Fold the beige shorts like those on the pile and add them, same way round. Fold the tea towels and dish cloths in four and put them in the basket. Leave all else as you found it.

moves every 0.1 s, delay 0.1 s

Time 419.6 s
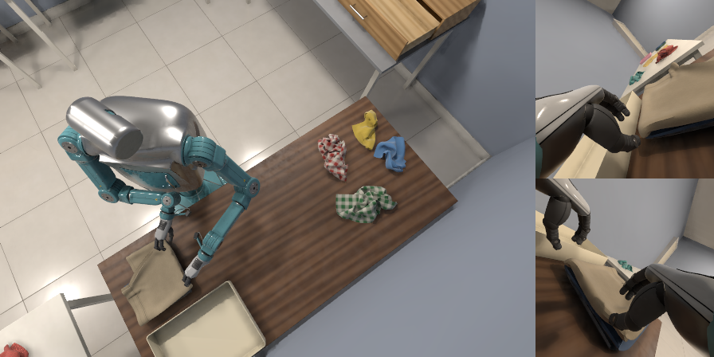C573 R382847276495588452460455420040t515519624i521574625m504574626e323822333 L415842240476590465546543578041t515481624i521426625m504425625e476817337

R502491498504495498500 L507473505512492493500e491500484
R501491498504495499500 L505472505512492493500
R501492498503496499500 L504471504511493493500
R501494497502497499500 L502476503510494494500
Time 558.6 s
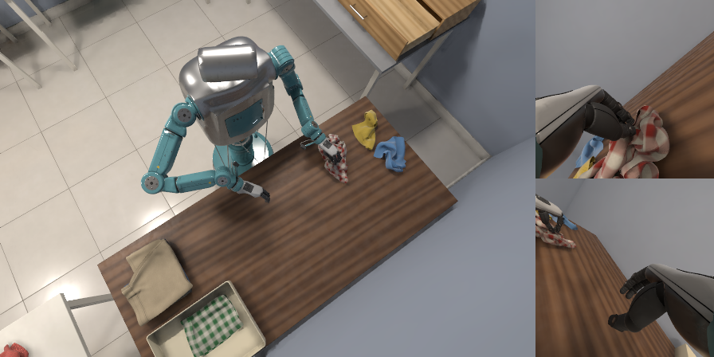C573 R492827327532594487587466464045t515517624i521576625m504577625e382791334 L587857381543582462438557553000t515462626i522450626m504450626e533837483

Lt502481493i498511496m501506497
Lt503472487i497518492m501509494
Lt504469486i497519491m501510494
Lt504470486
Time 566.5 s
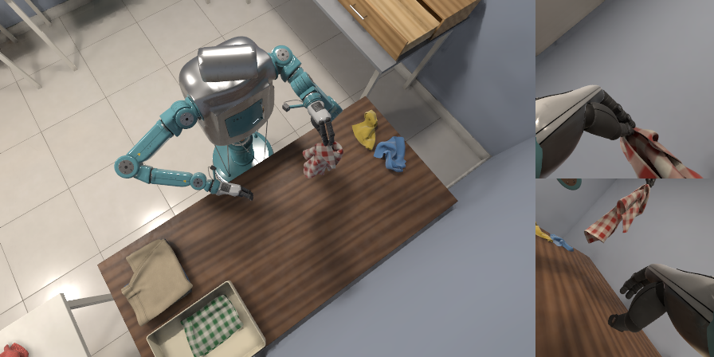C573 R474822327555582485579443478045t515517624i521576625m504577625e359779347 L549727351534557425476582552000t512460625i521456623m505449626e565780412

hold
hold
hold
hold
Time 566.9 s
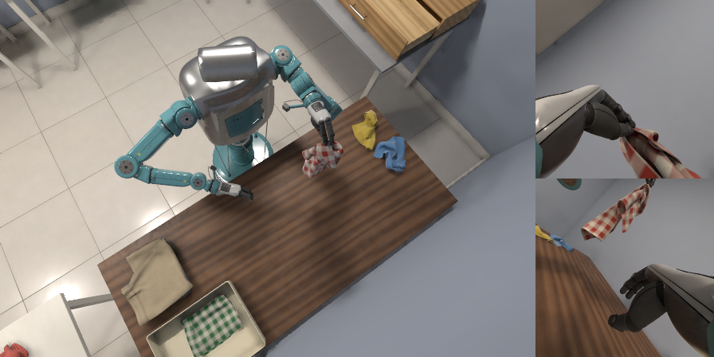C573 R474822327555582485579443478045t515517624i521576625m504577625e359779347 L549727351534557425476582552000t512460625i521456623m505449626e565780412

hold
hold
hold
hold
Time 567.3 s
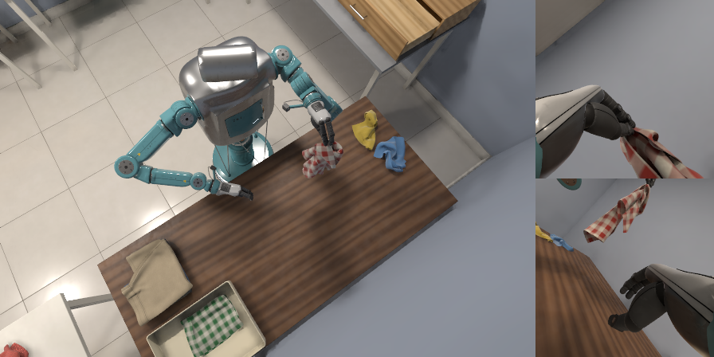C573 R474822327555582485579443478045t515517624i521576625m504577625e359779347 L549727351534557425476582552000t512460625i521456623m505449626e565780412

hold
hold
hold
hold
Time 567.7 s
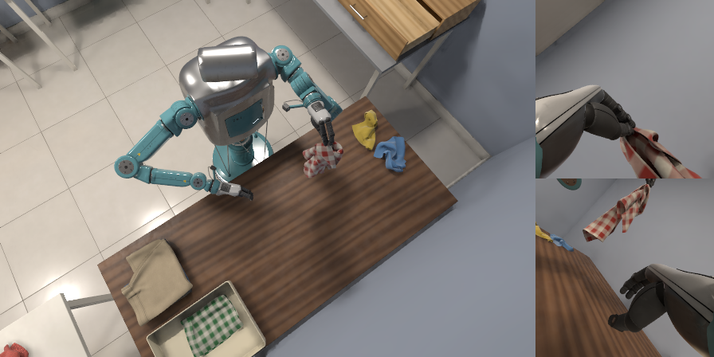C573 R474822327555582485579443478045t515517624i521576625m504577625e359779347 L549727351534557425476582552000t512460625i521456623m505449626e565780412

hold
hold
hold
hold
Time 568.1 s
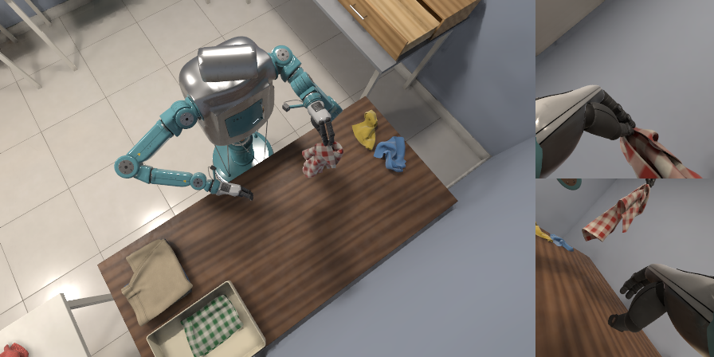C573 R474822327555582485579443478045t515517624i521576625m504577625e359779347 L549727351534557425476582552000t512460625i521456623m505449626e565780412

hold
hold
hold
hold
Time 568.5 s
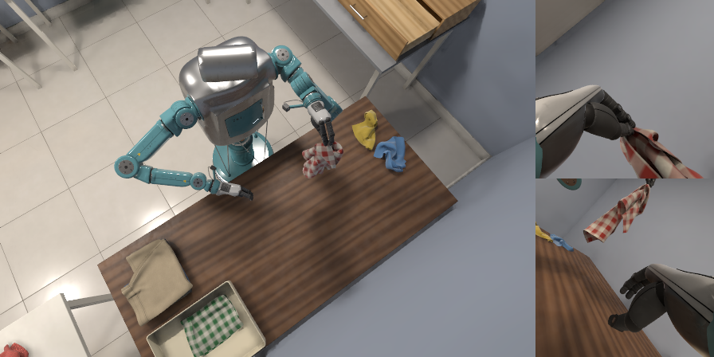C573 R474822327555582485579443478045t515517624i521576625m504577625e359779347 L549727351534557425476582552000t512460625i521456623m505449626e565780412

hold
hold
hold
hold
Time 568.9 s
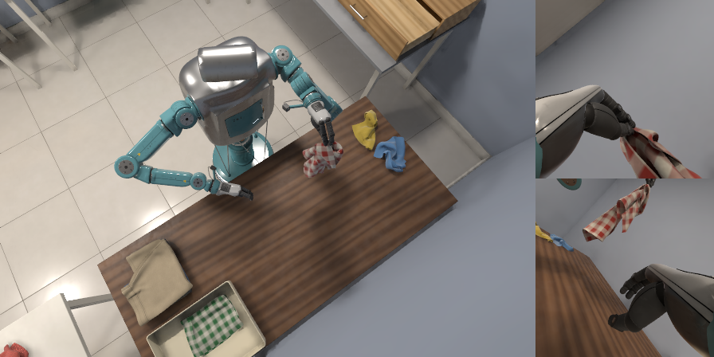C573 R474822327555582485579443478045t515517624i521576625m504577625e359779347 L549727351534557425476582552000t512460625i521456623m505449626e565780412

hold
hold
hold
hold
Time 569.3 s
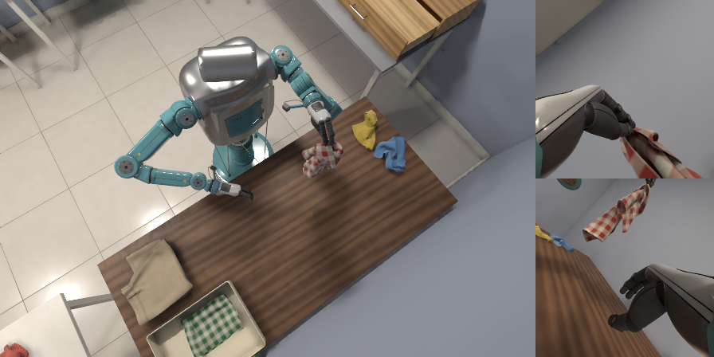C573 R474822327555582485579443478045t515517624i521576625m504577625e359779347 L549727351534557425476582552000t512460625i521456623m505449626e565780412

hold
hold
R503498500504499499500 L500500500500501500500
R507496500510499499500 L500500500500503500500
R511494500515498499500 L501500500500504500500
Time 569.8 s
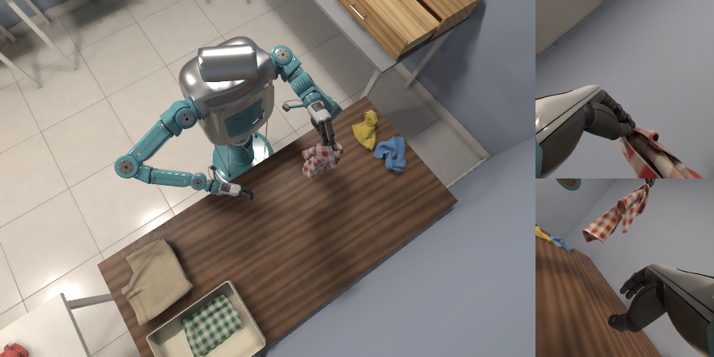C573 R474822327555582485579443477045t515517624i521576625m504577625e359779347 L549727351533557425476582552000t512460625i521456623m505449626e565781412

R513493500517497499500 L501500500500505500500
R514493501518497498500 L501500500500505500500
R513494501517498498500 L501500500500504500500
R511494501515498499500 L501499500500503500500
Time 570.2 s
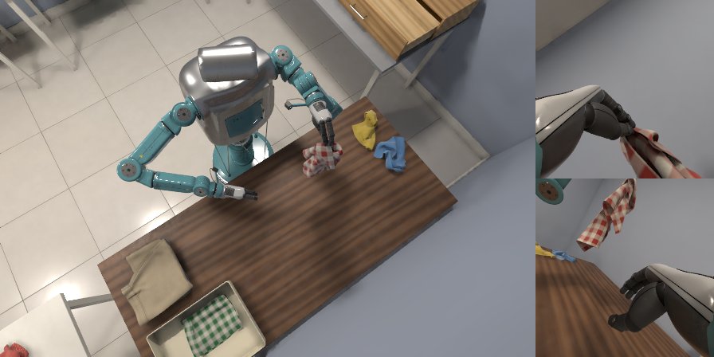C573 R480819328557582508579448467045t515517624i521576625m504577625e364777342 L549727351528557423480582553000t512460625i521456623m505449626e566782414

R509495499512499500500 L500500500500503500500
R507496499510499500500e508497494 L500500500500503500500
R506498501509498499500e505507497 L500500501500503500500
R508496501511498499500e506512497 L500500501500503500500e504500504
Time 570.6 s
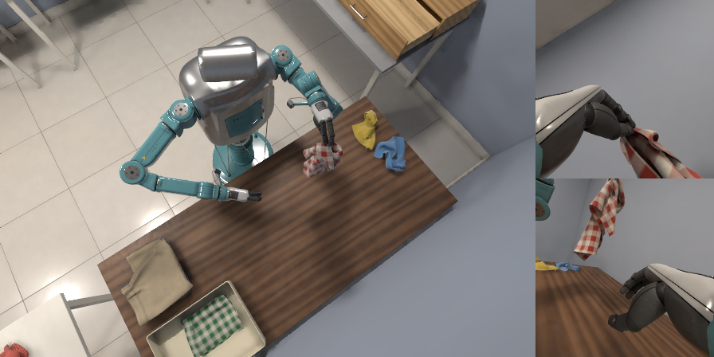C573 R484817329557579524579455459045t515517624i521576625m504577625e369772337 L549727351525557422482582554000t512460625i521456623m505449626e566783414

R512494501515498499500e511515495 L500500500500504500500
R514494501518497498500e513516494 L501500500500504500500
R515494501519497498500 L501500500500505500500
R515494500519498498500 L501500500500505500500
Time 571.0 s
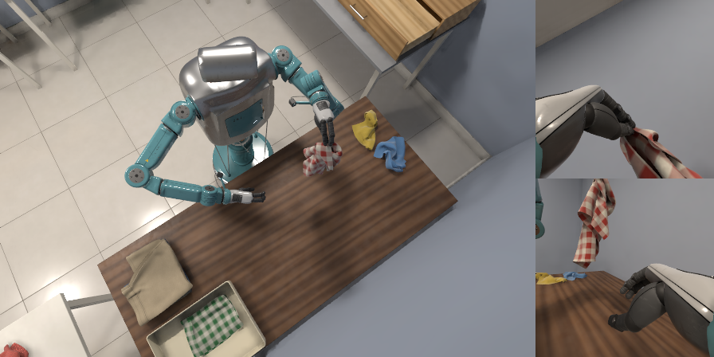C573 R488815330557571541580462454045t515517624i521576625m504577625e372778335 L549727351521557421485582555000t512460625i521456623m505449626e567783416

R515494501519498498500 L501499500500505500500
R515494501519497498500 L501500500500505500500
R515494501519497499500 L500500500500505500500
R515495501519497499500e517517497 L500500500500505500500
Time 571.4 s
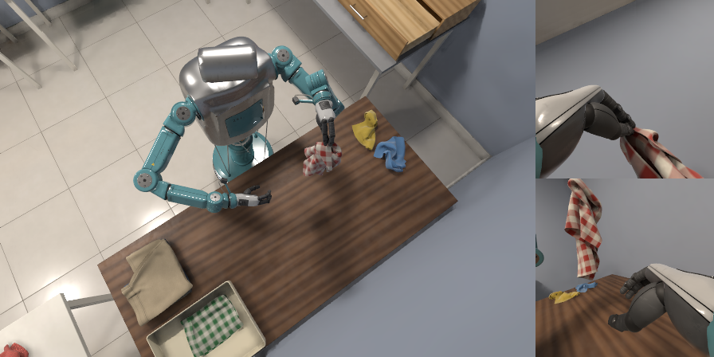C573 R495811331557555561581474448045t515517624i521576625m504577625e379784333 L549727351515557419489582556000t511460625i521457623m505449626e568784417

R515495502519498498500e518521499 L501500500500505500500
R514496502519498498500e518524501 L501500500499505500500
R515495502519497499500e519524502 L501500500500505500500
R515496502519497499500e520525503 L501500500500505500500
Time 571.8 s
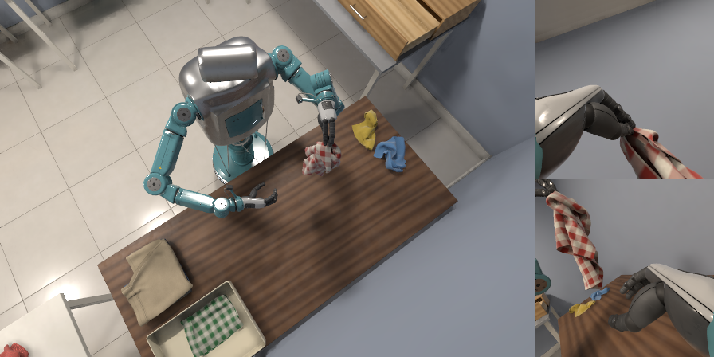C573 R501808332555534576583487446045t515517624i521576625m504577625e387792332 L549727351509557418493582557000t511460625i521457623m505449627e569786418

R515496502519498499500e520524505 L501500501500505500500
R515496503519498498500e520524507 L500500500500505500500
R515495503519498498500e521522507 L500499500500505500500
R515495503519497499500e521521507 L501500500500505500500
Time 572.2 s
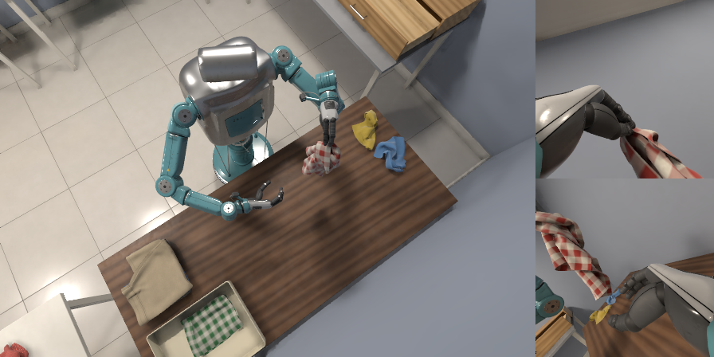C573 R507806333552511585585501448045t515517624i521576625m504577625e395802334 L549727351503557418498582557000t511460625i521457623m505449627e569786419

R515495503519497499500e522521509 L501500500500505500500
R515496503519498498500e522521511 L501500500500505500500
R515496503519498498500e521519511 L500500500500505500500
R515496504519497499500e522518512 L500500500500505500500
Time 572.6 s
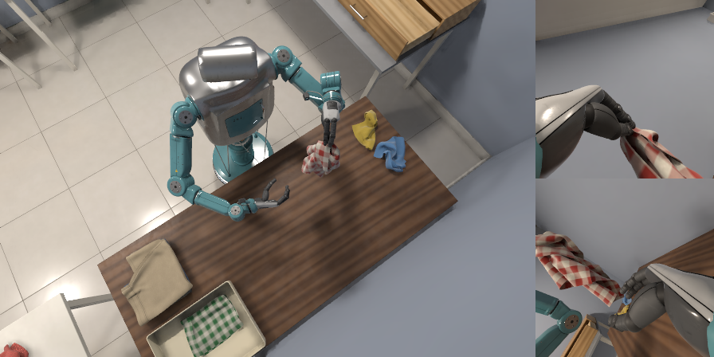C573 R513803335548485586587513453045t515517624i521576625m504577625e405811338 L549727351497558418502582557000t511460625i521457623m505449627e570787420

R516495504519497499500e521517512 L501500500500505500500
R516495504519498498500e521516514 L501500500500505500500
R515495504519498498500e519514513 L501500500500505500500
R515495505519497499500e519512514 L500499500500505500500
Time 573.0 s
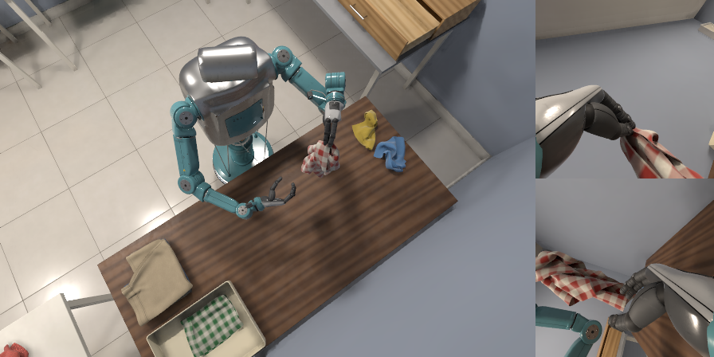C573 R520800336544461581590523462045t515517624i521576625m504577625e414818343 L549727351491558419506582557000t511460625i521457623m505449627e570788421

R515495505519497499500e520513515 L500500500500505500500
R514496504517498499500 L501500500500504500500
R511497503513499499500 L501500500500503500500
R506497502508499499500e508506508 L500500500
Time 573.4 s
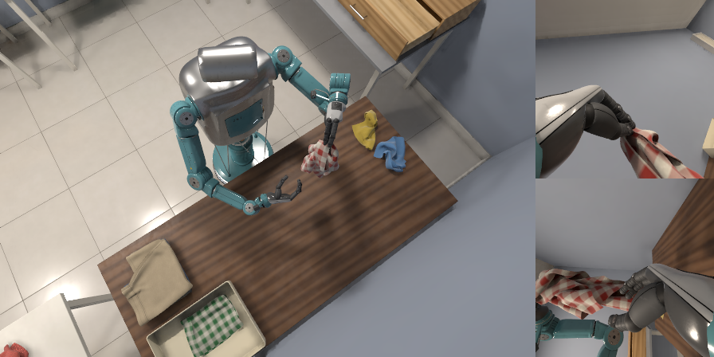C573 R525797337541442571591530472045t515517624i521576625m504577625e421823349 L549727351486558419510582557000t511460625i521457623m505449627e570788421

L500500500500501500500
R501500500501500500500
R500500500
hold
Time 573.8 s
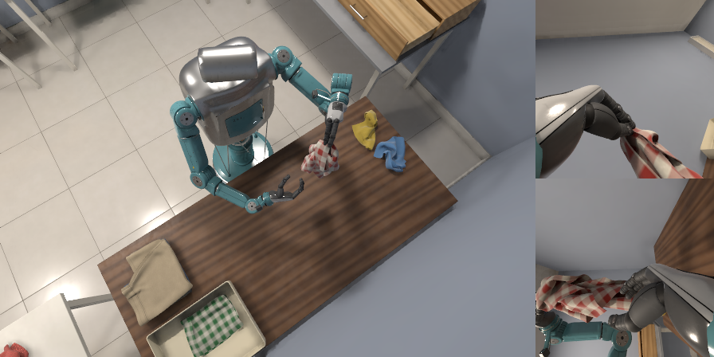C573 R527796338539435565592532476045t515517624i521576625m504577625e424824351 L549727351485558420511582557000t511460625i521457623m505449627e570788421

hold
hold
R502497502
R504493505
R505489508
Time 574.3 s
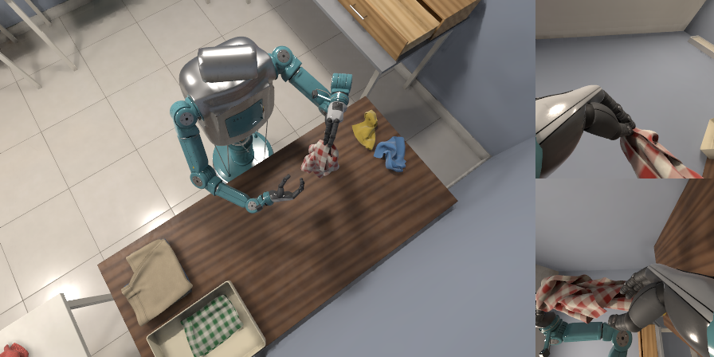C573 R528795338539435565592532476045t515517624i521576625m504577625e424824351 L549727351485558420511582557000t511460625i521457623m505449627e570788421

R506487509
R507487509
R507486510
R507486510
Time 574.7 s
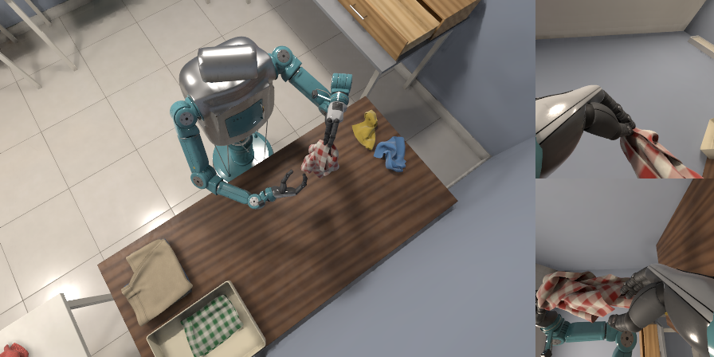C573 R530790342539435565592532476045t515517624i521576625m504577625e424824350 L549727351485558420511582557000t511460625i521457623m505449627e570788421

R507486509
R507486509
R506487509
R505489508
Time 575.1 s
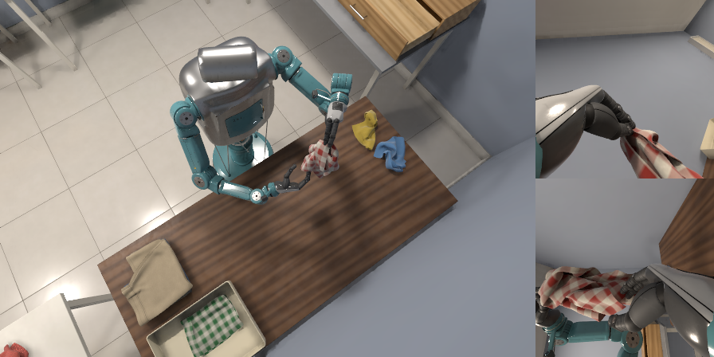C573 R533784346539435565592532476045t515517624i521576625m504577625e426823349 L549727351485558420511582557000t511460625i521457623m505449627e570788421

R504492506
hold
hold
hold
